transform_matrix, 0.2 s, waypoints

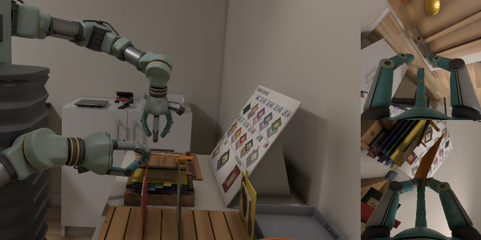R 443 -30 922, 91 41 -12, 4 20 98, 0, tips 0 -8 146, 5 3 146, -5 4 145. L 494 406 870, 2 25 -97, -8 -96 -25, 36, tips 0 26 147, 22 -13 147, -23 -13 147. Base. Camera 414 -905 1168, 12 98 -18, 99 -11 6
right matrix: -0.423 0.039 0.906 0.443 0.892 0.195 0.408 -0.030 -0.161 0.980 -0.117 0.922; gripper: 0.000; thumb: 0.000 -0.008 0.146; index: 0.005 0.003 0.146; middle: -0.005 0.004 0.145
left matrix: 0.996 -0.083 0.017 0.494 -0.085 -0.965 0.249 0.406 -0.005 -0.250 -0.968 0.870; gripper: 0.036; thumb: 0.000 0.026 0.147; index: 0.022 -0.013 0.147; middle: -0.023 -0.013 0.147
base: 0.000 0.000 0.000

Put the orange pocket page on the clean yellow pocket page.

right matrix: -0.423 0.038 0.905 0.444 0.892 0.195 0.408 -0.031 -0.161 0.980 -0.117 0.922; gripper: 0.023; thumb: -0.001 0.014 0.132; index: -0.018 -0.016 0.124; middle: 0.020 -0.012 0.124
left matrix: 0.996 -0.083 0.017 0.495 -0.085 -0.964 0.252 0.404 -0.004 -0.252 -0.968 0.870; middle: -0.022 -0.013 0.147
